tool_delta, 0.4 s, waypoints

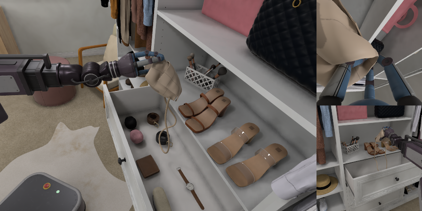R 38 312 617, 95 -23 20, -23 -97 -5, 0, tips 0 -9 148, 6 4 149, -4 5 148. Camera 917, 7 65 76, 99 -10 0

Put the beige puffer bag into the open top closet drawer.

R444501509499491498552t500534475i461477460m537477461
